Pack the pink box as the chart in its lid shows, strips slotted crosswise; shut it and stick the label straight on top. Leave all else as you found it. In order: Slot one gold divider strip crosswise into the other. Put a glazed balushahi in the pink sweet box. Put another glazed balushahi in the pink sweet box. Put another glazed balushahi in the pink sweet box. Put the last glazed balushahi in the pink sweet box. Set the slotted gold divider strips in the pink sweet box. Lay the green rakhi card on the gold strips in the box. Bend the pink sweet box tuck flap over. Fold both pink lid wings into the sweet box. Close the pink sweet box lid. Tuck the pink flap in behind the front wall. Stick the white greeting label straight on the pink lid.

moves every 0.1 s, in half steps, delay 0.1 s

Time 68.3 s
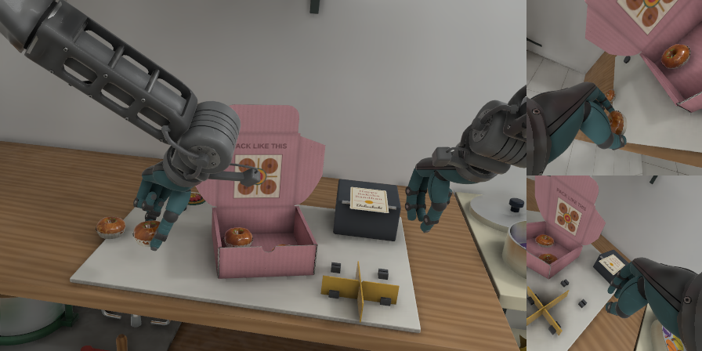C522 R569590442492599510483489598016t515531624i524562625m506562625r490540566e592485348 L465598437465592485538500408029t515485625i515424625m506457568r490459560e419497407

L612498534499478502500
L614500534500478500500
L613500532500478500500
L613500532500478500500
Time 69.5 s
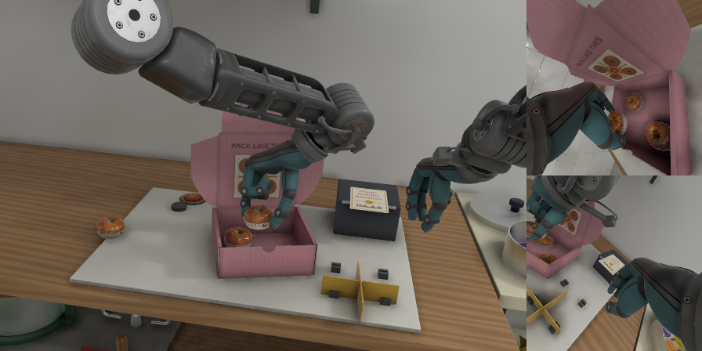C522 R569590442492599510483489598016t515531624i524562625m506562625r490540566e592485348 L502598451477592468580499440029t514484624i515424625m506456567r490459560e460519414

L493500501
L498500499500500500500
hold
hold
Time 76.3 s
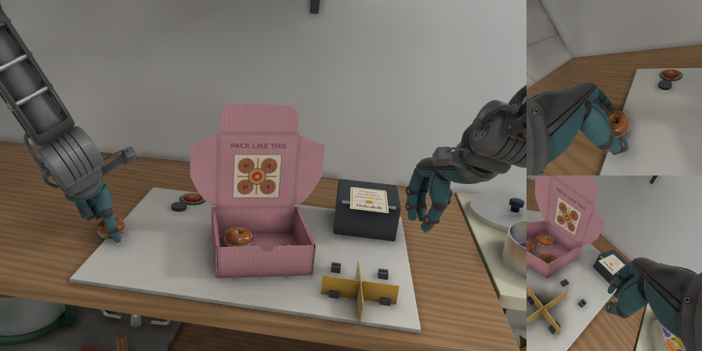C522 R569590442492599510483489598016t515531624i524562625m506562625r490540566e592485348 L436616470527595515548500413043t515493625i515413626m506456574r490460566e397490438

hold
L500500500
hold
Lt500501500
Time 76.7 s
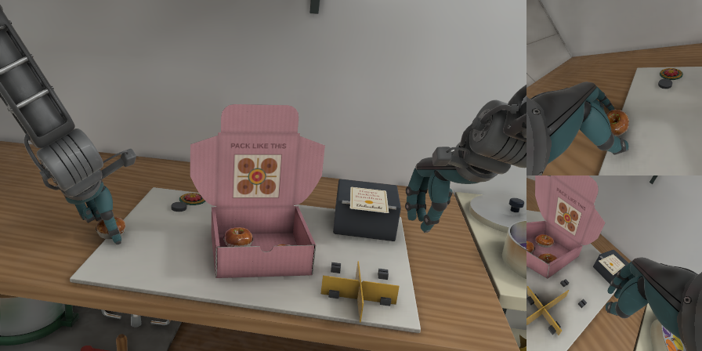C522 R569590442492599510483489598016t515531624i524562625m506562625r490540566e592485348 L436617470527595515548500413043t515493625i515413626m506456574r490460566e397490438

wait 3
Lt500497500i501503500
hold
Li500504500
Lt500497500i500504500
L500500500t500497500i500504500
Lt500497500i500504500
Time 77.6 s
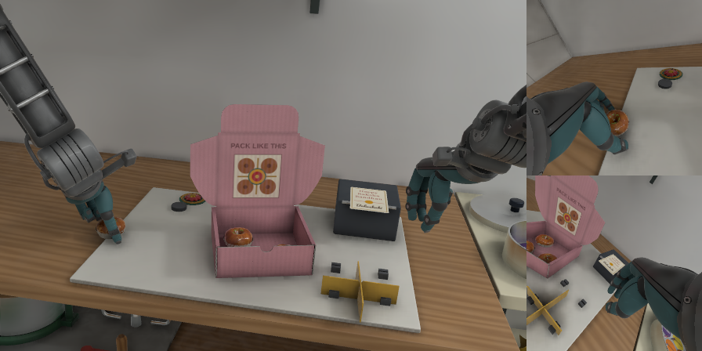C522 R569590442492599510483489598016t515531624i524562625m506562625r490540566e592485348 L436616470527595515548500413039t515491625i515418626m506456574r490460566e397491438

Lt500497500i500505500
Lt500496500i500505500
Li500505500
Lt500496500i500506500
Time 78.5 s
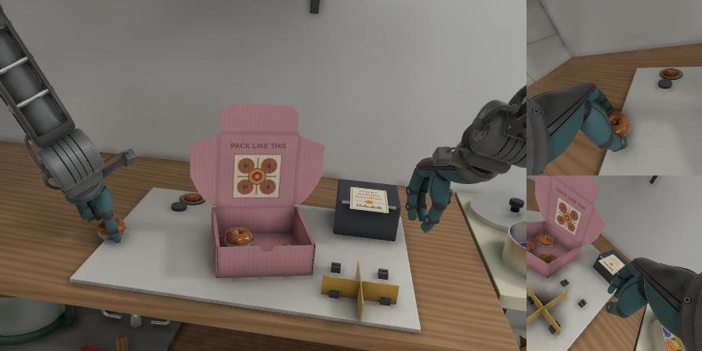C522 R569590442492599510483489598016t515531624i524562625m506562625r490540566e592485348 L436616470527595515548500413032t515488625i515426625m506456572r490460563e397491438

Lm500500497
Li500505499m500500497r500499498
L500492500
L500458500
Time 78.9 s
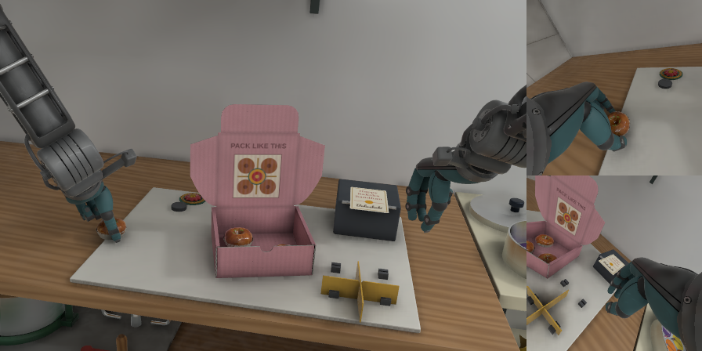C522 R569590442492599510483489598016t515531624i524562625m506562625r490540566e592485348 L436616470527595515548500413030t515487624i515426625m506456568r490459561e397491438

L503420499
L521408488500496500500
L547422473500490500500
L575454457500482500500
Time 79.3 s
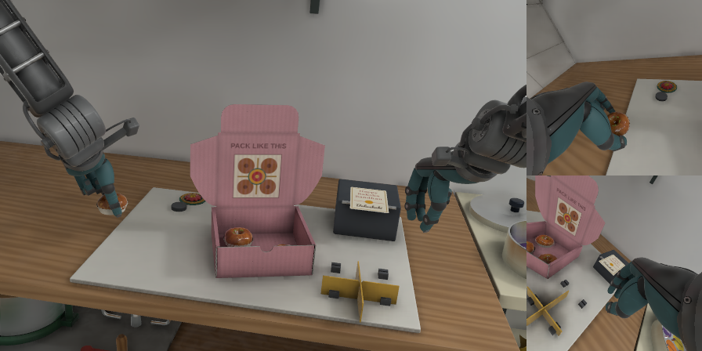C522 R568590442492599510483489598016t515531624i524562625m506562625r490540566e592485348 L439602468527595515550500413030t515486624i515427625m506456568r490459561e392481441

L587482449500478500500
L594498444501478498500
L595500442503478499500
L593500446502478501500
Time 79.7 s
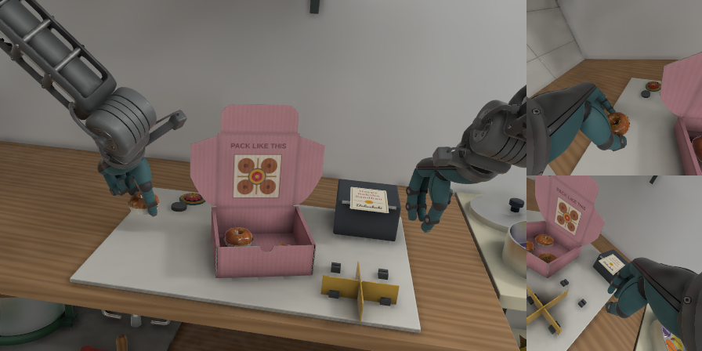C522 R569590442492599510483489598016t515531624i524562625m506562625r490540566e592485348 L456598458524595519562500422030t515486624i515427625m506456568r490459561e397486430

L596500449500478500500e571550436
L599500466500480500500e577550447
L602500487500482500500e582552456
L602500513498486499500
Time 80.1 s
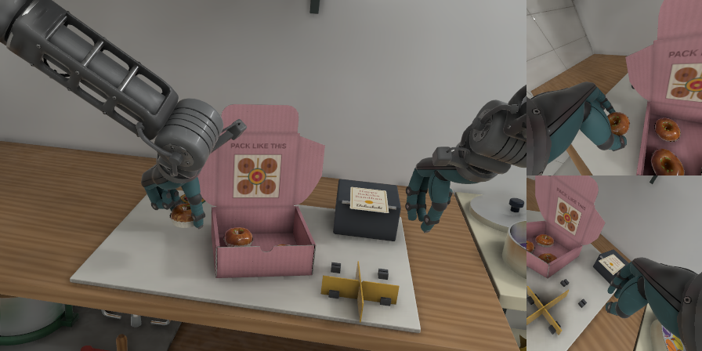C522 R569590442492599510483489598016t515531624i524562625m506562625r490540566e591485348 L476597449521595523573501432029t515486624i515427625m506456568r490459561e412497416

L598500536498490499500
L594498549500494500500
L592500553500494500500
L590500554501494498500
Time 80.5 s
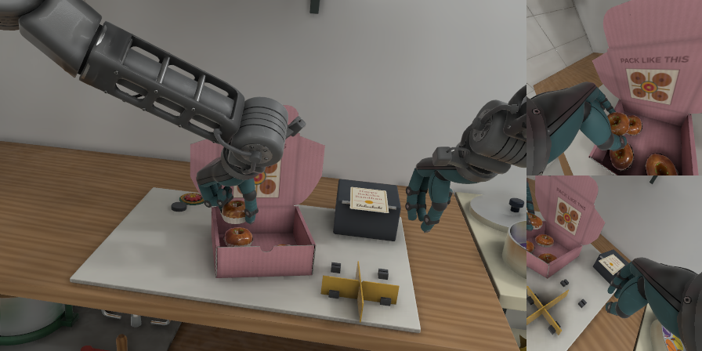C522 R569590442492599510483489598016t515531624i524562625m506562625r490540566e591485348 L496598456519595524578501437029t515486624i515427625m506456568r490459561e428507411

L581500550501494498500
L554498531500496500500
L526498514
hold
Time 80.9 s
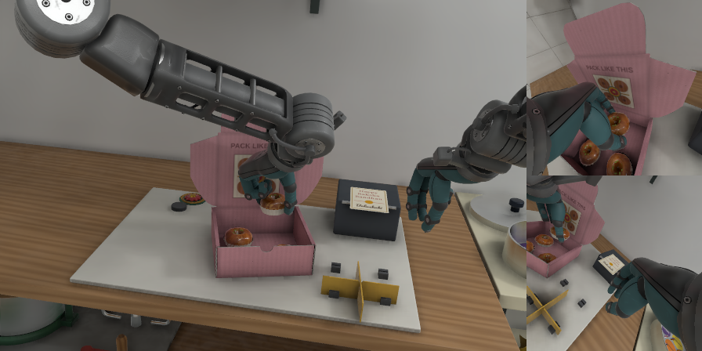C522 R569590442492599510483489598016t515531624i524562625m506562625r490540566e591485348 L510597465518595525580500440029t515486624i515427625m506456568r490459561e443515412

hold
hold
L506526507e510512516
L511552514e523520526
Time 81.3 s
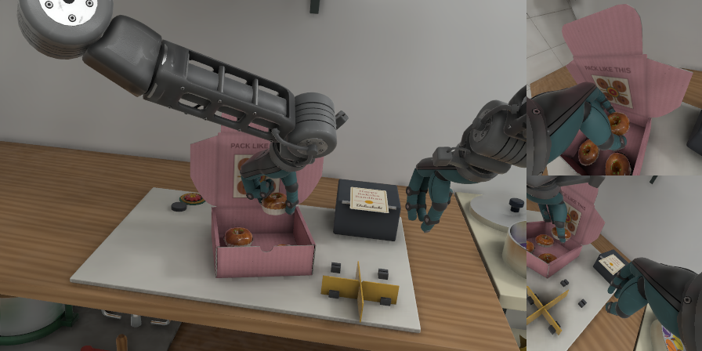C522 R569590442492599510483489598016t515531624i524562625m506562625r490540566e592485348 L511598465518595525580500440029t515486624i515427625m506456568r490459561e444515412

L512562517
L508556510
L506548507498500499500
L506542507
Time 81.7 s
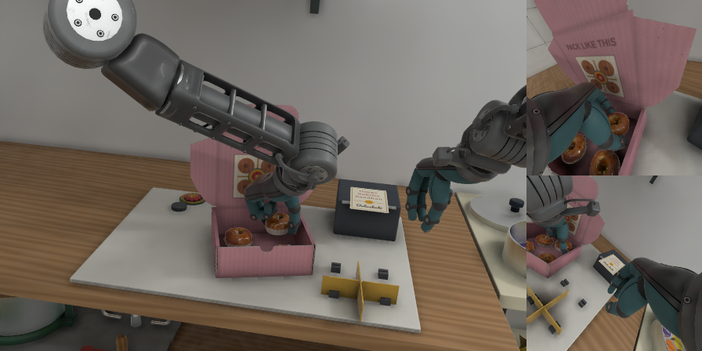C522 R569590442492599510483489598016t515531624i524562625m506562625r490540566e592485348 L513610467518595525580500440029t515486624i515427625m506456568r490459561e449519417

L502534505
L499524502
hold
hold
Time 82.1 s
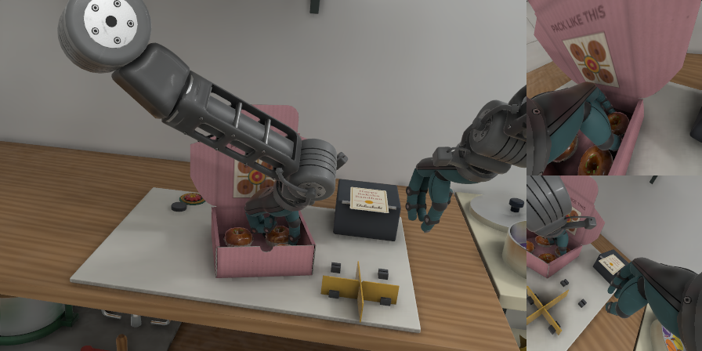C522 R569590442492599510483489598016t515531624i524562625m506562625r490540566e592485348 L513616468518595525580500440029t515486624i515427625m506456568r490459561e453521420

L501500498
hold
Lr500500499
Lt500499500i500501500r500500499
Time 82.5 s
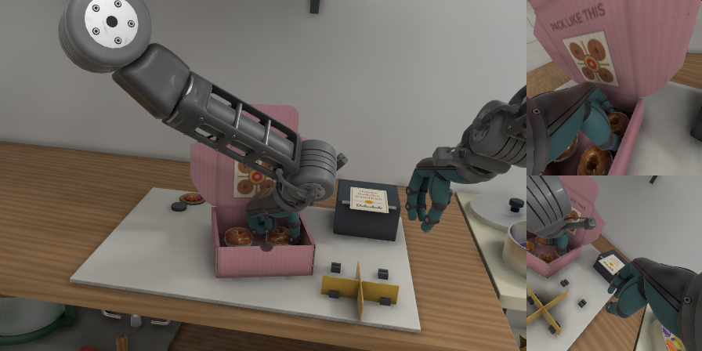C522 R569590442492599510483489598016t515531624i524562625m506562625r490540566e592485348 L513616468519595525580500440029t515486624i515427625m506456568r490459560e453521420

L503500499t500501500i500499500r500500501
Lt500504500i500497500r500500501
L503496497t500505500i500495500
L500478496
L498456495500502500500t500501500i500495500m500500501r500500501
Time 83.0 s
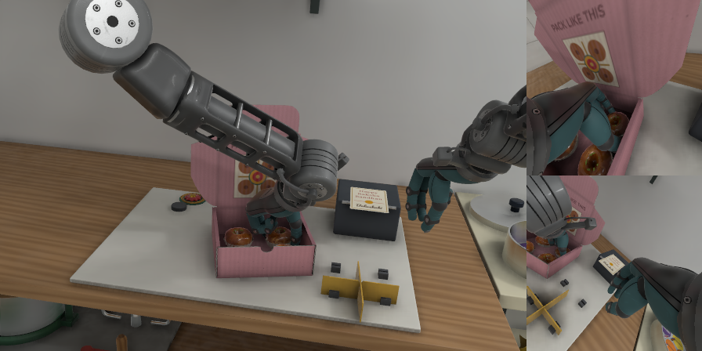C522 R569590442492599510483489598016t515531624i524562625m506562625r490540566e592485348 L514616468519595525580500440035t515490624i515423625m506456568r490459561e453521419

L493434492t500499500e463484481
L483426490i500497500m500500504r500501503
L459432479502504501500m500500504r500501503
L436446466501510503500m500500504r500501503
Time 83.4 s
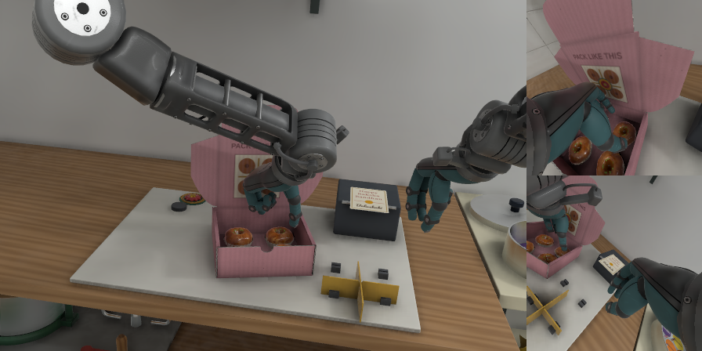C522 R569590442492599510483489598016t515531624i524562625m506562625r490540566e592485348 L511602466519595524580500440037t515489624i515419625m506456570r490460563e447517416

L413468456501514503500r500500502
L403488453501518503500m500500502
L396500453503518503500e402448512
L397502455503518503500
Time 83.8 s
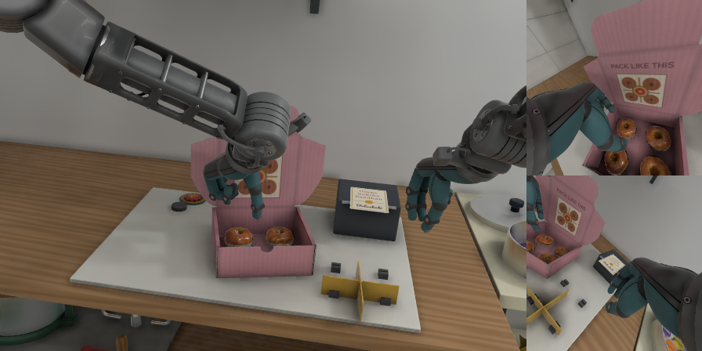C522 R569590442492599510483489598016t515531624i524562625m506562625r490540566e592485348 L493597457520595523572501431037t515489624i515418625m506456574r490460565e428508412

L397500466503520503500r500500501
L402500479500526504500
L426500508501538507500
L455500532502548510500
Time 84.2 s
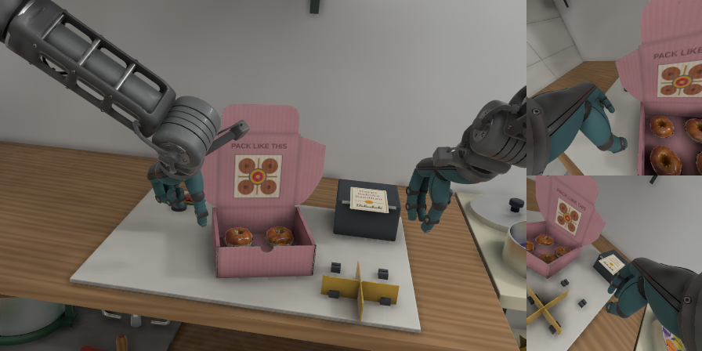C522 R569590442492599510483489598016t515531624i524562625m506562625r490540566e592485348 L473596451521596520560504420037t515489624i515418625m506456574r490460566e410497418

L477502555502556510500
L485500568502558510500
L487500576502556510500
L490500575502556510500
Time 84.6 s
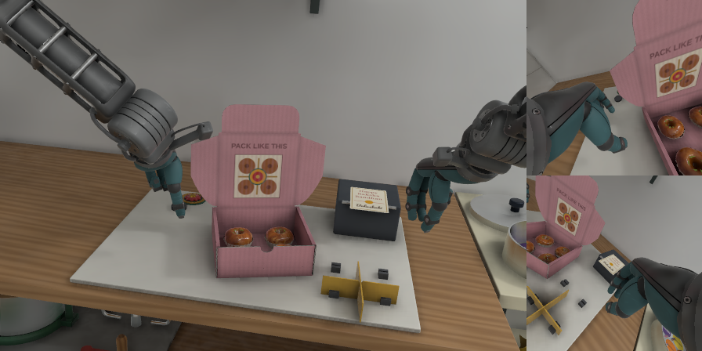C522 R569590442492599510483489598016t515531624i524562625m506562625r490540566e592485348 L468597463521597514524509403037t515489624i515418625m506456574r490460566e399491432

L490500575502556510500
L489498576503556508500
L489498576503558508500
L490500575502558510500
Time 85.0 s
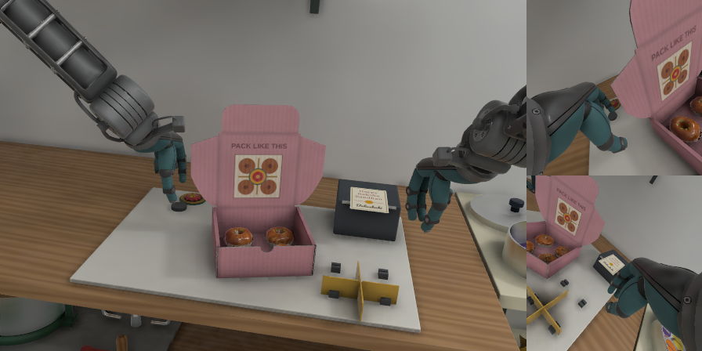C522 R569590442492599510483489598016t515531624i524562625m506562625r490540566e592485348 L466597478519598507484511402037t515489624i515418625m506456574r490460566e393486447

L493502574502556510500
L497502569502556510500
L501504560502556510500
L503506552502556510500
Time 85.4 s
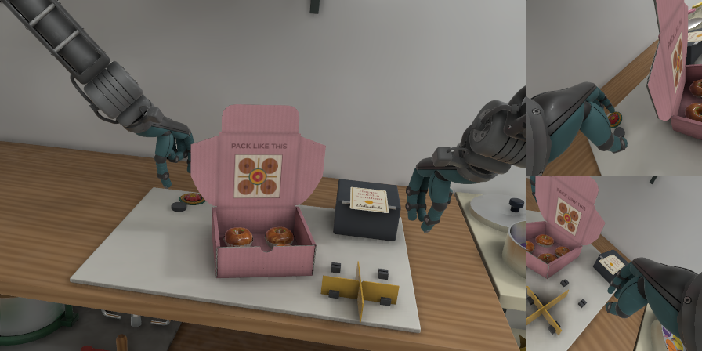C522 R569590442492599510483489598016t515531624i524562625m506562625r490540566e592485348 L465597493513599503445510417037t515489624i515418625m506456574r490460566e391480460

L507506547503556508500
L508506545503558508500
L512508541502558510500
L512510536502556510500
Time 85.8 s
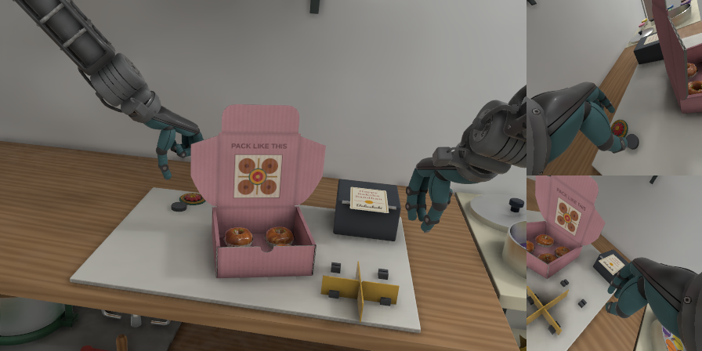C522 R569590442492599510483489598016t515531624i524562625m506562625r490540566e592485348 L466599502508600500416507446037t515489624i515418625m506456574r490460566e392480467

L510512535502556510500e519504559
L507520527500554509500
L509540528501538507500
L507562523500518504500
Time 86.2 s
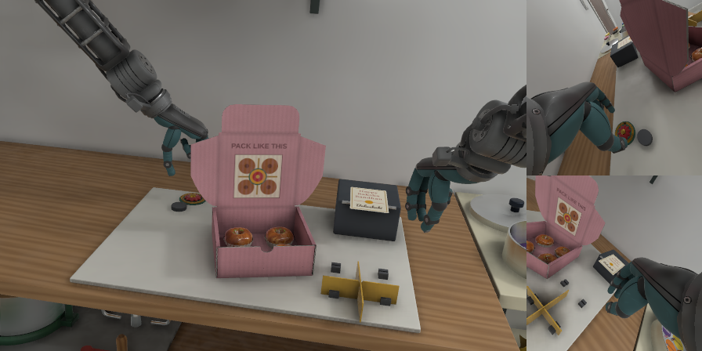C522 R569590442492599510483489598016t515531624i524562625m506562625r490540566e591485348 L467602509501600500402501482037t515489624i515418625m506456574r490460566e396482479

L505554513
L500530504500500500500
hold
hold
